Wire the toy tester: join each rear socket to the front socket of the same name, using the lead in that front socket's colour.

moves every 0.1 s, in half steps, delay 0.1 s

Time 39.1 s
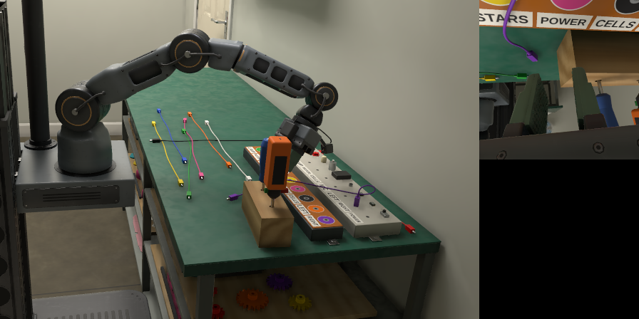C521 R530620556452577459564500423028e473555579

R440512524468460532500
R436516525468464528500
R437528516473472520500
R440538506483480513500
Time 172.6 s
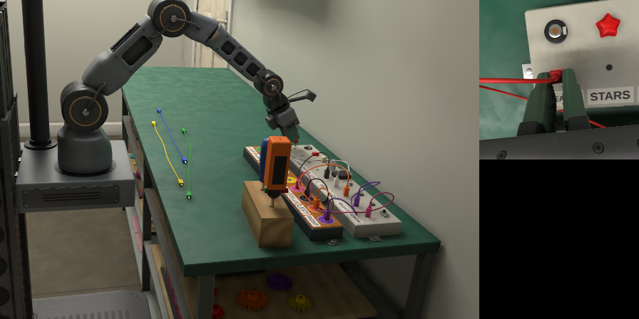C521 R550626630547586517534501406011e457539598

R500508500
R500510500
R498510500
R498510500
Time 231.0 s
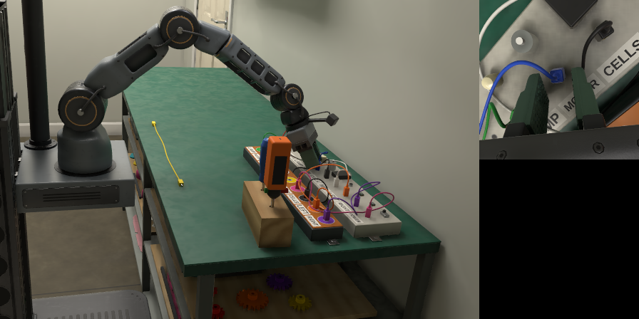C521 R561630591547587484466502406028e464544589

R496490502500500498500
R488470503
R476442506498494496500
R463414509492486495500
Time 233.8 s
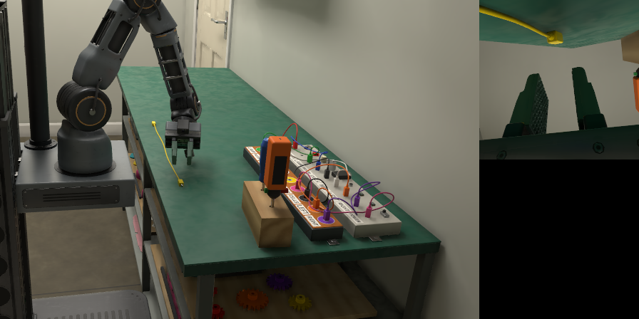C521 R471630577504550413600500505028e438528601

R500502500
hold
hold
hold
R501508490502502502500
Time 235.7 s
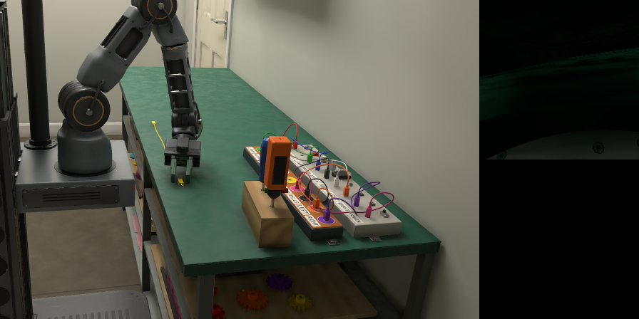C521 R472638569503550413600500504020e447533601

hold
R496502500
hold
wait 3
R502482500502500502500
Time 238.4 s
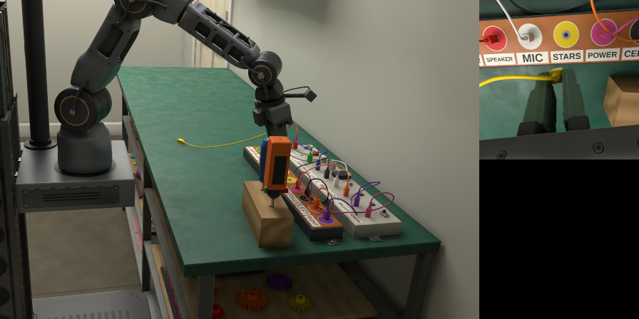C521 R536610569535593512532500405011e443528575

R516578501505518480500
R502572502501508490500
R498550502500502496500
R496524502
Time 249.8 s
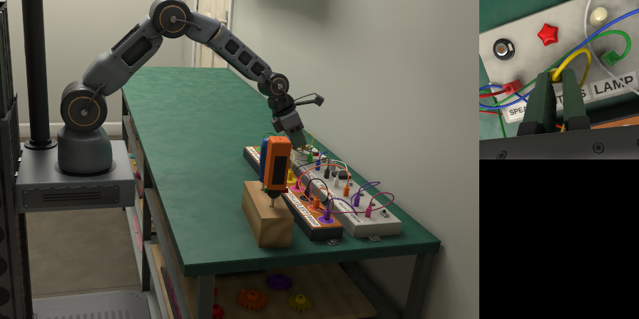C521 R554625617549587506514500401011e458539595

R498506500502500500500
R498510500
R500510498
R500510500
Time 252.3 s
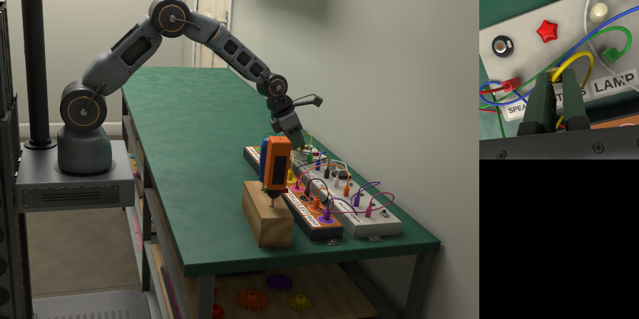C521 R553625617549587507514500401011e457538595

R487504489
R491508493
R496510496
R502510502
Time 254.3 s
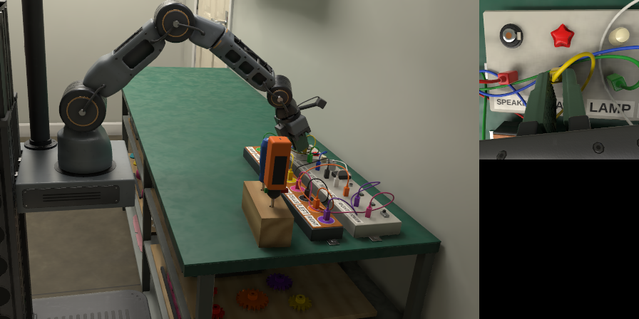C521 R556627618543587525549501413011e462542592

R515500507500486500500
R513500507
hold
R500500502
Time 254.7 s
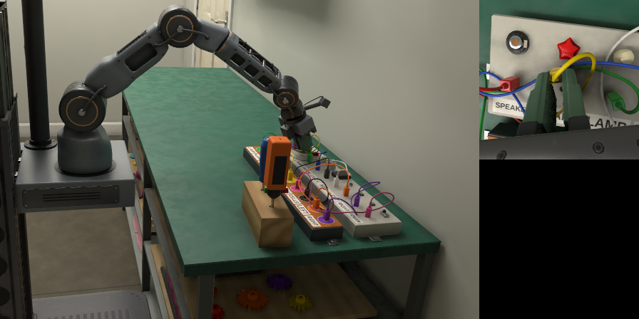C521 R558628619541587528555501416011e464544592

R490498495
R483496489
R481496485
R481498487
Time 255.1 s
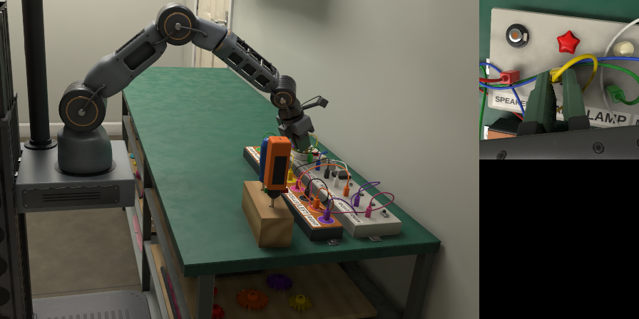C521 R555627617542587528554501416011e462542591

R489500493
hold
hold
hold
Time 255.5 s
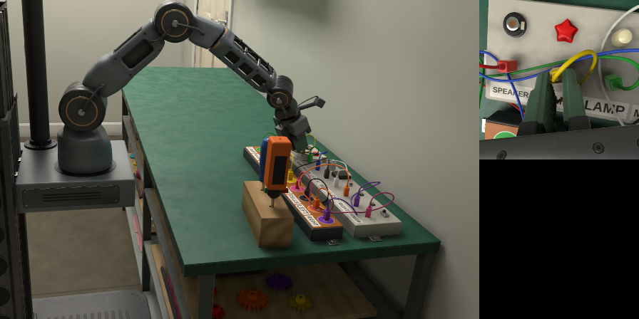C521 R554627616541587528554501416011e461541590

R498500498
R498502498
R500506500
R500510500
R500514500
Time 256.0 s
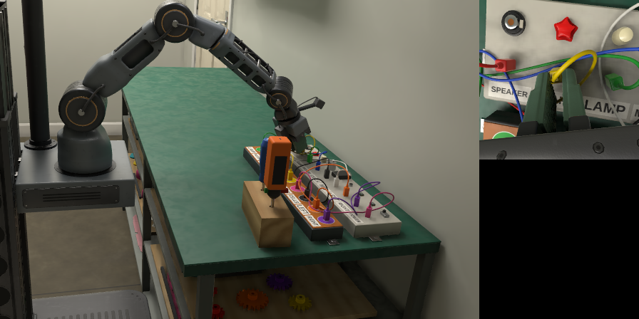C521 R554628616542587528554501416011e461541590

R500518500
R500524500
R500530500498500502500
R500528500
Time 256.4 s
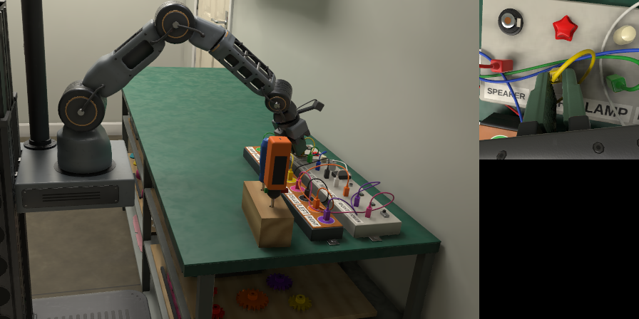C521 R554630616543586528554500416011e462542591

hold
R498510500
R498498500
R498496500
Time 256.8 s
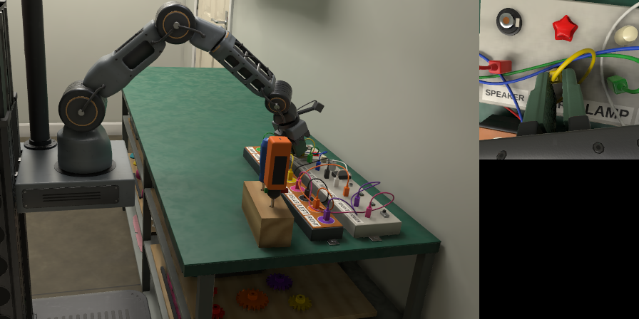C521 R554630616542587527554500416011e462542591

hold
hold
R498496498500500500517
hold
hold
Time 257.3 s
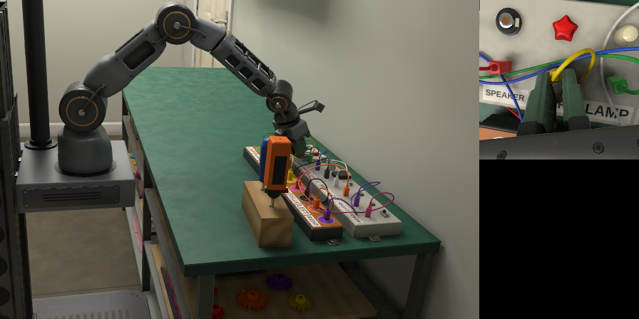C521 R554630616542587527554500416014e462542591

hold
hold
hold
R498490498
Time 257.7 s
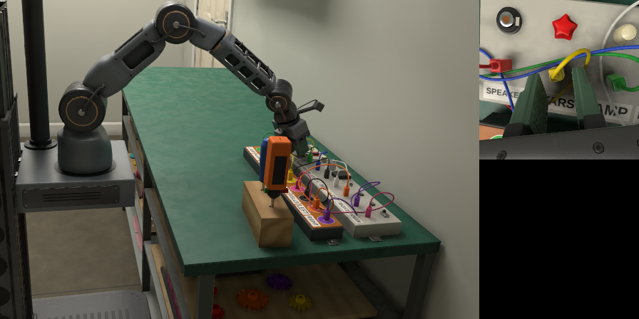C521 R554630616541587527554500416028e462542591

R492468495
R479438487
R467406480
R444404476500500500540
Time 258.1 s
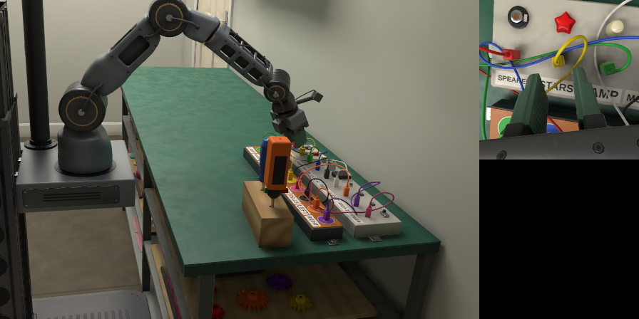C521 R549617613542587527554500416028e454535589

R412424472500500500540
R392452473500498502540
R392474477500500502540
R411486484500500502540
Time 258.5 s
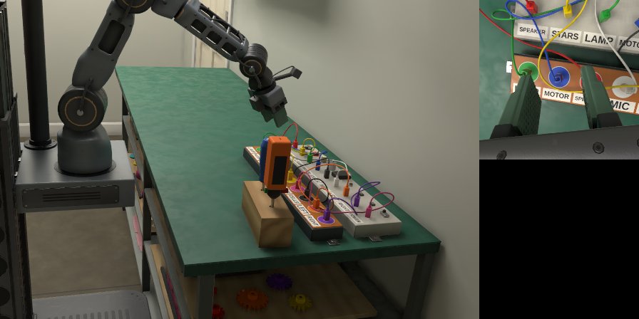C521 R528605608542587527554500416052e433523585

R437492488500500500540
R465498492500500500533
R486500497
hold
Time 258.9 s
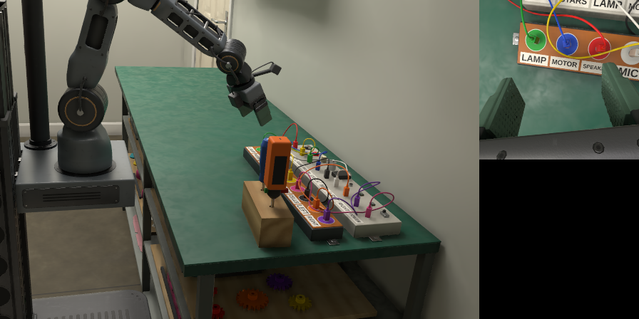C521 R519603606542587527554500416088e424520583

hold
hold
hold
hold
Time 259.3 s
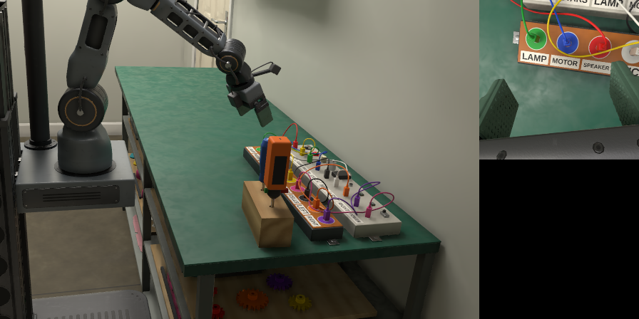C521 R519604606542587527554500416094e424520583

hold
hold
hold
hold
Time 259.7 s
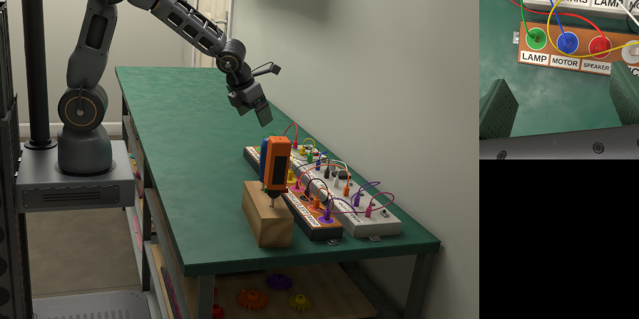C521 R519604606542587527554500416094e424520583

done
